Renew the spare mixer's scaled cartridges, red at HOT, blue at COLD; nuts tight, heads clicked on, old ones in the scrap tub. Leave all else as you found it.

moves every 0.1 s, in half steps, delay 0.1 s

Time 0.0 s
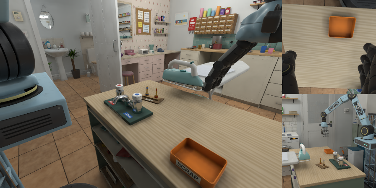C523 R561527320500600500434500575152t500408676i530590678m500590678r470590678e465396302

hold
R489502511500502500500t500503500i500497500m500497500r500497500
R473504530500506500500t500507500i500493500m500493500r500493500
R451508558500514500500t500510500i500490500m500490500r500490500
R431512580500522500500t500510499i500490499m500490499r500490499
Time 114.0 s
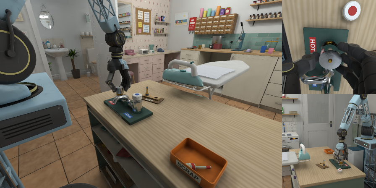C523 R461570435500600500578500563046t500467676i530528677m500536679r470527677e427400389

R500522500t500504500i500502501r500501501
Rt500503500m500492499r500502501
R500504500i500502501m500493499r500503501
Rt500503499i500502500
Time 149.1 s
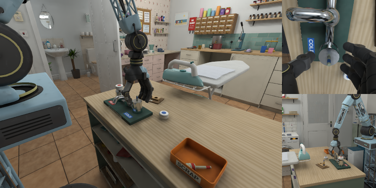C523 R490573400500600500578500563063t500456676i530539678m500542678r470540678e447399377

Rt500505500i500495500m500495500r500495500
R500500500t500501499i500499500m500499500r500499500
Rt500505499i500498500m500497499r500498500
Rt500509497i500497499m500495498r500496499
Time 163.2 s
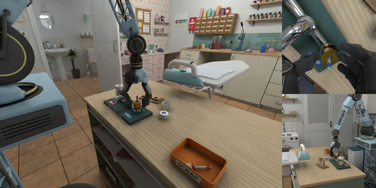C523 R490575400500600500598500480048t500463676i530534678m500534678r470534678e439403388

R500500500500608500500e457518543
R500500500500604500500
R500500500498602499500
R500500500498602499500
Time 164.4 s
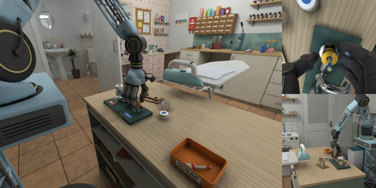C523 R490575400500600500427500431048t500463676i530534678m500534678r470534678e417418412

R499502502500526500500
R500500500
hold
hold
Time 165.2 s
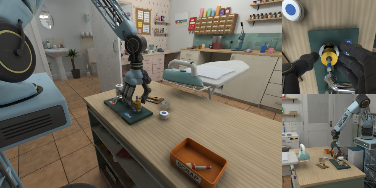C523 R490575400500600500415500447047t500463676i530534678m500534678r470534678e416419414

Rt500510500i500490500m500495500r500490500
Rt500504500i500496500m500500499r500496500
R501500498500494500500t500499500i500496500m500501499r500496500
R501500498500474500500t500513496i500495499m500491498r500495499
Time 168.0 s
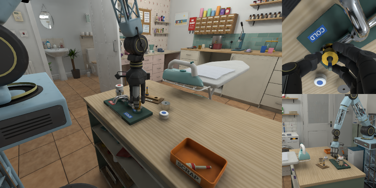C523 R490575400500600500492500600034t500473676i530516676m500530679r470517676e456399370

R499500504500384500500
R499500504500384500500
R499500502500384500500
R497500501500382500500
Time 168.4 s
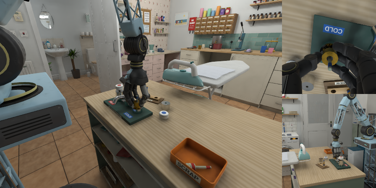C523 R490575400500600500420500560034t500473676i530516676m500530679r470517676e462399364

R497500501500382500500
R497500501500384500500e532508470
R497500501500384500500
R496500500498384499500
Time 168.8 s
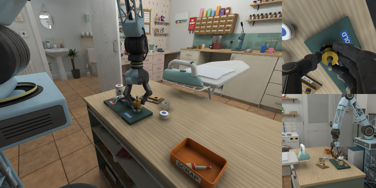C523 R491575400500600500402500479034t500473676i530516676m500530679r470517676e469401356

R498500499500392500500
R498500499500412500500
R498500499500442500500t500513496i500501500m500486496
R499500497500472500500
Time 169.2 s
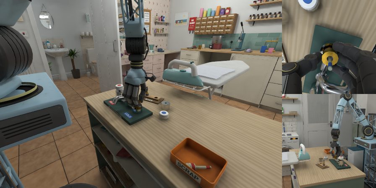C523 R490575400500600500444500417034t500473676i530516676m500530679r470517676e476403349

hold
hold
R499500497500496500500t500510497m500489497
R499500497500492500500t500504499m500496499
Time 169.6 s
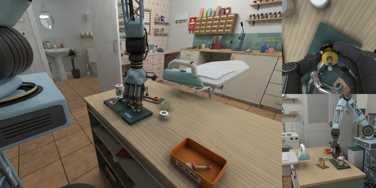C523 R490575400500600500455500411034t500473676i530517676m500530679r470517676e478403347

Rt500499500m500501500
R499500497500502500500i500501500r500501500e506502491
R499500497500526500500m500501500r500502500e502502494
R499502497500552500500t500500499i500502500m500501500r500502500
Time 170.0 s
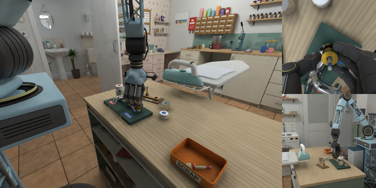C523 R490575400500600500456500410037t500470676i530518676m500531679r470517676e478404346

R498502499500580500500t500498500i500503500m500503500r500503500
R500500500500600500500t500494500i500509501m500505500r500509501
R501498498500610500500t500492500i500513502m500505500r500513502
R500498500500614500500i500512502m500502500r500512502
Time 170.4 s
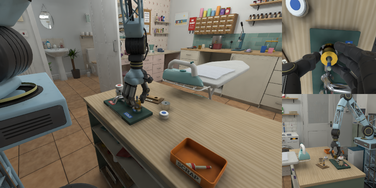C523 R490575400500600500417500444042t500468676i530521676m500534679r470521676e474402351

R500500500500616500500t500498500i500508501m500500499r500508501
R500500500500616500500t500501500m500498499
R500500500498614499500
R500500500498614499500r500501500
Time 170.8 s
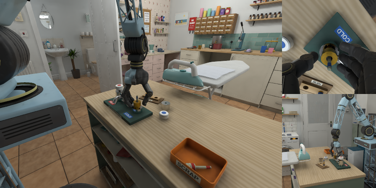C523 R490575400500600501403500526049t500463676i530533678m500535678r470533678e467400358

R500500500500614500500
R499500497500614500500e464496537
R501498498500614500500
R499498502500614500500
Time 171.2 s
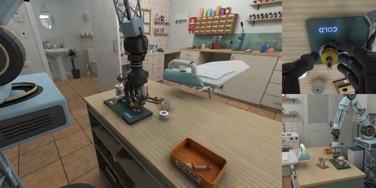C523 R490575400500600500465500594048t500463676i530534678m500534678r470534678e458399368

R500500500500616500500
R500500500500616500500
R497500501500614500500
R498500499500614500500
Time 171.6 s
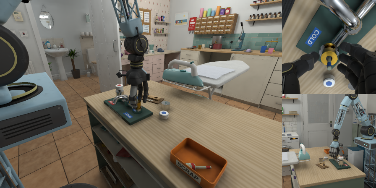C523 R490575400500600500548500588047t500464676i530534678m500534678r470534678e452399374

R500500500500614500500
R500500500500614500500
R500500500500614500500
R500500500499614502500e458512546
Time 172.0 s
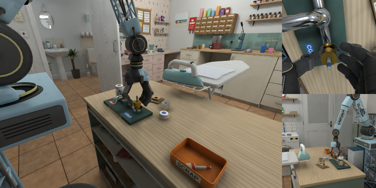C523 R490575400500600501597500522047t500464676i530534678m500534678r470534678e445401382

R500500500500612500500
R499500502498610499500
R500500500498608499500
R502502501500606500500
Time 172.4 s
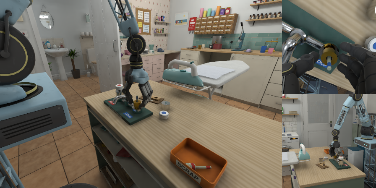C523 R490575400500600500582500443047t500464676i530534678m500534678r470534678e436404391

R500502500500604500500
R500500500500600500500
R500500500498598499500
R500500500498598499500
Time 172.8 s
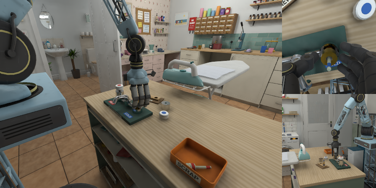C523 R490575400500600500529501404047t500464676i530534678m500534678r470534678e431407397

R500500500500596500500
R500500500500596500500e460528540
R500500500500596500500
R499500502500588500500
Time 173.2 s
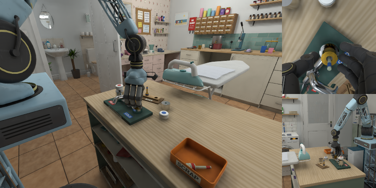C523 R490575400499600500459500409047t500464676i530534678m500534678r470534678e423412405

R500500500500576500500
R501500498500552500500
R500500500498524499500
R500500500
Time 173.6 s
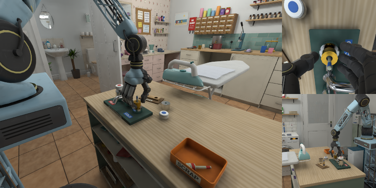C523 R490575400500600500417500444047t500464676i530534678m500534678r470534678e418417411

hold
hold
R501500498500504500500t500504500i500496500m500497500r500497500
R500500500500508500500t500507500i500493500m500493500r500494500
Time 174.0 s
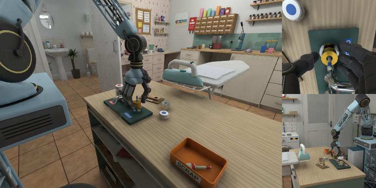C523 R490575400500600500415500447046t500464676i530533678m500534678r470533678e417417412

Rt500510500i500490500m500490500r500491500
R500500500500502500500t500505500i500495500m500495500r500496500
Rt500500499i500496500m500501500r500496500
R501500498500496500500t500507498i500497499m500495499
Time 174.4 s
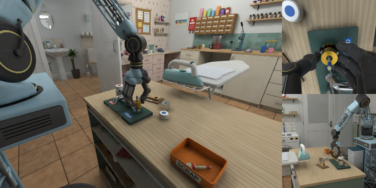C523 R490575400500600500414500449037t500469676i530525678m500530679r470526678e417417412

R500500500500476500500t500521493i500490497m500487497r500491498e507494494
R500500500500452500500t500533486i500485494m500480494r500485495
R499500497500428500500t500533485i500486495m500479493r500486495
R497500497500412500500t500529488i500492498m500477493e531472465
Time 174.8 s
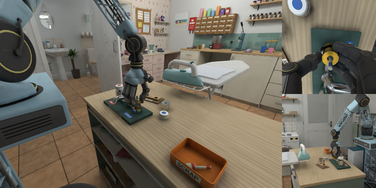C523 R491575401500600500434500425033t500475675i530511673m500531679r470513674e420415409

R496498494502404501500t500524491i500499501m500480495r500499500
R497498492502400501500t500520493i500503502m500482496r500503502
R499500493500398500500t500516495i500505502m500484496r500506503e537472461
R500500494500398500500t500513496i500506502m500486497r500506502
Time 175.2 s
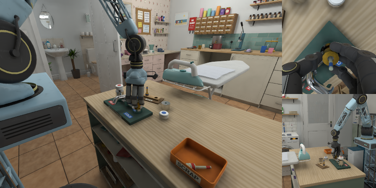C523 R490575401500600500500500400034t500474675i530512674m500531679r470513675e427409401

R500500494500398500500t500510497i500506502m500488497r500506502
R502500494502398501500t500509497
R502500494502396501500t500510497m500487497
R503500497500392500500t500512496r500501500e540482460
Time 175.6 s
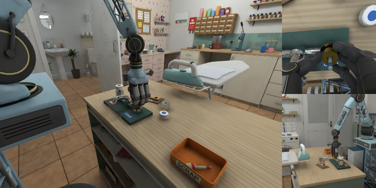C523 R489575401500600500560500420034t500473676i530517676m500531679r470519676e433405395

R503500497500390500500t500514496i500499500m500487497r500500499
R503500499500390500500t500515495r500499499
R504500500502388501500m500486496e537488461
R504500500502388501500
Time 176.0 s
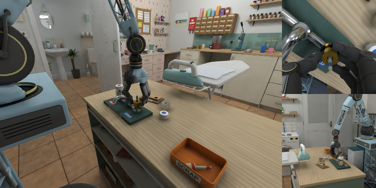C523 R489575400500600499599500487034t500473676i530516676m500530679r470518676e441402386

R504500500500390500500
R504500501500390500500
R504500501502388501500
R504500501502388501500
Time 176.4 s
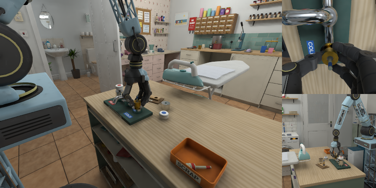C523 R490575400500600499578500563034t500473676i530516676m500530679r470518676e447400379

R503500503500390500500
R500500504500390500500r500499500
R500500504500388500500
R501500503502388501500t500515495
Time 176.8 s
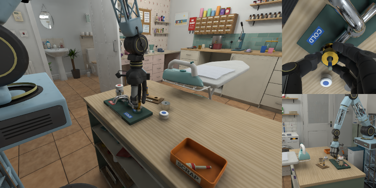C523 R490575399500600500498500600034t500473676i530516676m500530679r470518676e456399370

R499500504500388500500
R499500504500390500500e528502473
R499500504500390500500
R497500503499388502500
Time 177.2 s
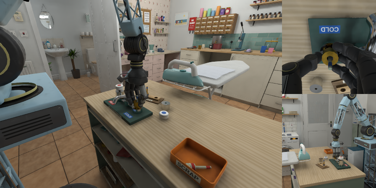C523 R491575400500600500434500575034t500473676i530516676m500530678r470518676e461399365

R497500503499388502500
R496500500500388500500
R496500500502388501500e530506469
R496500500500390500500
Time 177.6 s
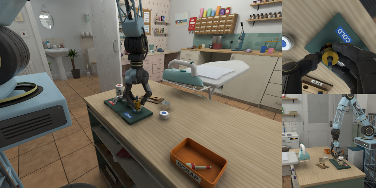C523 R491574400500600500400500494034t500473676i530516676m500530679r470517676e469400356

R496500499500390500500
R496500499500390500500t500514496
R497500497499394502500
R499498497499412502500
